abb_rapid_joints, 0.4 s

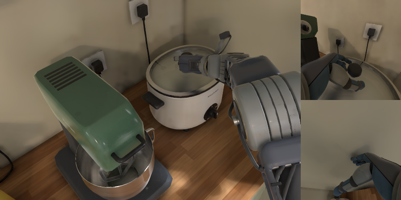R joints 70 -25 -6 142 96 30 -3, 407 -440 453, 99 -13 -7, -15 -89 -43, 81, tips 13 -10 103, 18 89 104, 3 90 105, -11 90 102. L joints -27 52 20 75 72 -43 3, 857 -259 224, 62 -58 -53, -68 -73 0, 41, tips 13 -3 104, 12 -76 105, 5 -37 58, -9 -35 52. Torso joints 609. Camera 381 275 758, 56 -43 -71, -66 -75 -7
T_ROB_R: MoveAbsJ [69.6,-25.3,-6.3,141.8,96.4,30.0,-3.0], vmax, fine, tool0;
T_ROB_R: g_MoveTo 80.6;
T_ROB_R: Set_thumb [12.5,-10.3,103.3];
T_ROB_R: Set_index [17.8,89.0,104.3];
T_ROB_R: Set_middle [3.3,89.6,105.3];
T_ROB_R: Set_ring [-10.6,89.9,102.2];
T_ROB_L: MoveAbsJ [-26.5,52.3,20.0,74.6,72.5,-42.9,2.8], vmax, fine, tool0;
T_ROB_L: g_MoveTo 41.2;
T_ROB_L: Set_thumb [12.9,-2.8,103.9];
T_ROB_L: Set_index [12.5,-76.2,105.1];
T_ROB_L: Set_middle [5.0,-37.1,58.4];
T_ROB_L: Set_ring [-8.7,-35.1,51.7];
Set_torso [609.2];

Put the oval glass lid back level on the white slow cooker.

T_ROB_L: MoveAbsJ [-25.6,48.4,20.2,79.3,72.3,-43.0,4.0], vmax, fine, tool0;
T_ROB_L: g_MoveTo 37.8;
T_ROB_L: Set_thumb [13.2,-4.3,104.6];
T_ROB_L: Set_index [12.7,-73.9,105.2];
T_ROB_L: Set_middle [5.0,-36.1,62.4];
T_ROB_L: Set_ring [-8.7,-33.6,55.3];
